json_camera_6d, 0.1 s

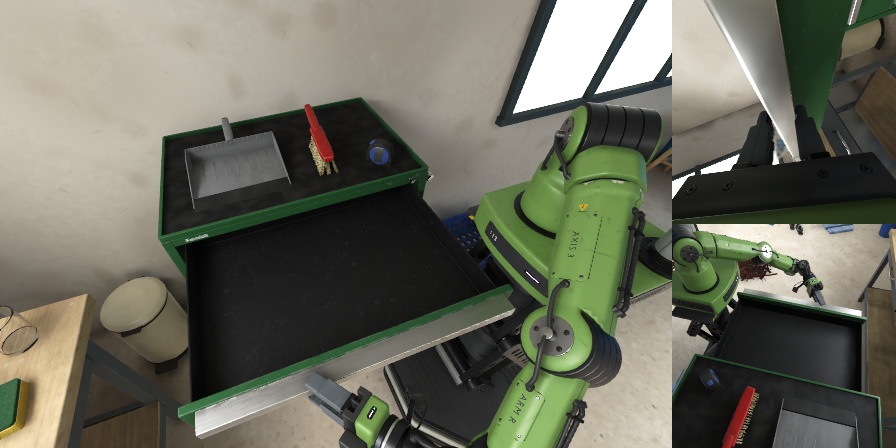R -31 271 515, -79 -25 55, 12 83 55, 28. Camera 1477, -4 -69 -72
{"arm": {"position": [-0.031, 0.271, 0.515], "rotation": [0.598, -0.497, 0.629, 0.115, 0.830, 0.545], "gripper": 0.028}}

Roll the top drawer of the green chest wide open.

{"arm": {"position": [-0.032, 0.276, 0.513], "rotation": [0.589, -0.492, 0.641, 0.119, 0.837, 0.534], "gripper": 0.001}}
